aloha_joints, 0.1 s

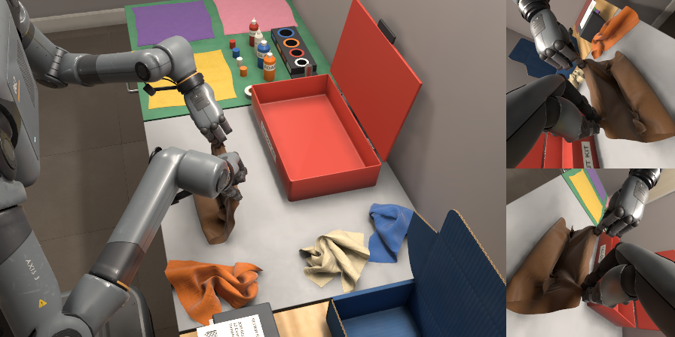R joints 6 44 -30 131 45 -61 -35, 481 -104 111, 38 -2 -92, 19 98 6, 0, tips 14 40 125, 24 52 125, 6 44 68, -13 41 61. L joints 8 31 -30 127 42 -69 -43, 485 63 110, 38 -1 -92, -11 99 -5, 0, tips 15 -38 124, 24 -50 125, 6 -44 68, -13 -41 60. Torso joints 691. Base. Camera 300 -844 971, 20 67 -72, 96 -28 1
[0.140, 0.541, -0.516, 2.216, 0.739, -1.209, -0.753, 0.00, 0.015, -0.038, 0.124, 0.024, -0.050, 0.125, 0.006, -0.044, 0.068, -0.013, -0.041, 0.060, 0.110, 0.768, -0.516, 2.285, 0.786, -1.065, -0.616, 0.00, 0.014, 0.040, 0.125, 0.024, 0.052, 0.125, 0.006, 0.044, 0.068, -0.013, 0.041, 0.061, 0.691, 0.000, 0.000, 0.000]

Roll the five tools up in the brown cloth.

[0.066, 0.546, -0.523, 2.288, 0.683, -1.192, -0.760, 0.00, 0.017, -0.046, 0.122, 0.023, -0.044, 0.122, 0.006, -0.044, 0.067, -0.013, -0.041, 0.060, 0.033, 0.783, -0.522, 2.357, 0.715, -1.037, -0.606, 0.00, 0.017, 0.050, 0.122, 0.023, 0.043, 0.122, 0.006, 0.044, 0.068, -0.013, 0.041, 0.060, 0.691, 0.000, 0.000, 0.000]
